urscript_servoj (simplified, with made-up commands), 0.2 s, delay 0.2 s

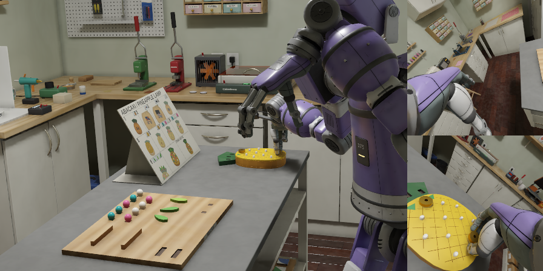R joints -19 21 83 92 6 -83 49, -91 -700 913, -1 1 -100, -54 -84 0, 29, tips 14 25 124, 23 69 126, 6 68 124, -10 42 57. L joints 89 52 -34 119 70 -113 48, 427 234 1282, 0 0 -100, -100 0 0, 96, tips 15 12 123, 21 -106 124, 4 -106 125, -13 -107 122. Torso joints 520. Base. Camera 954 1235 1569, -35 -90 -26, -93 37 -4
right: servoj([-0.3309, 0.3706, 1.4510, 1.6109, 0.1098, -1.4425, 0.8556])
right: rq_move(179)
right: set_thumb([0.014, 0.025, 0.124])
right: set_index([0.023, 0.069, 0.126])
right: set_middle([0.006, 0.068, 0.124])
right: set_ring([-0.010, 0.042, 0.057])
left: servoj([1.5571, 0.9141, -0.5925, 2.0765, 1.2170, -1.9790, 0.8346])
left: rq_move(0)
left: set_thumb([0.015, 0.012, 0.123])
left: set_index([0.021, -0.106, 0.124])
left: set_middle([0.004, -0.106, 0.125])
left: set_ring([-0.013, -0.107, 0.122])
set_torso([0.520])
set_base([0.000, 0.000, 0.0000])

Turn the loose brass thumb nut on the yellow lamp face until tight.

right: servoj([-0.6306, 0.3362, 1.4789, 1.4761, 0.9534, -1.0253, -0.1349])
right: rq_move(177)
right: set_thumb([0.014, 0.024, 0.124])
right: set_middle([0.006, 0.068, 0.125])
right: set_ring([-0.010, 0.040, 0.065])
left: servoj([1.5578, 0.9131, -0.5934, 2.0762, 1.2160, -1.9793, 0.8349])
set_base([0.000, 0.000, 0.0001])
